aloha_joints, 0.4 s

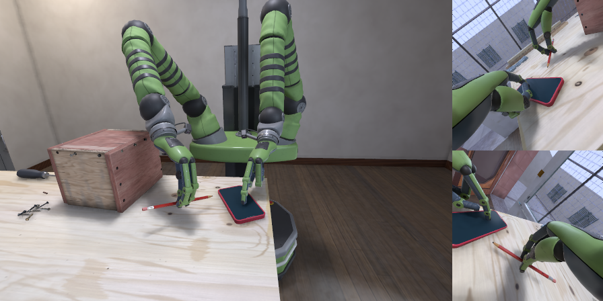R joints 5 35 15 104 8 1 -61, 717 -111 44, 28 2 -96, 67 71 21, 4, tips 15 32 146, 23 52 144, 6 51 144. L joints -54 42 -42 131 2 -33 5, 602 66 0, 32 -3 -95, -92 23 -32, 0, tips 35 -91 108, 30 -119 143, 5 -30 68. Torso joints 339. Camera 1157 58 329, -93 -12 -34, -12 99 -3
[-0.944, 0.728, -0.736, 2.282, 0.037, -0.568, 0.087, 0.00, 0.035, -0.091, 0.108, 0.030, -0.119, 0.143, 0.005, -0.030, 0.068, 0.094, 0.612, 0.262, 1.818, 0.136, 0.021, -1.057, 0.03, 0.015, 0.032, 0.146, 0.023, 0.052, 0.144, 0.006, 0.051, 0.144, 0.339]

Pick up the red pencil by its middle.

[-0.929, 0.747, -0.723, 2.286, 0.037, -0.592, 0.094, 0.00, 0.035, -0.091, 0.108, 0.030, -0.118, 0.144, 0.005, -0.030, 0.068, -0.196, 0.641, -0.029, 1.846, 0.357, -0.221, -0.917, 0.00, 0.016, 0.042, 0.145, 0.022, 0.046, 0.141, 0.005, 0.046, 0.142, 0.339]
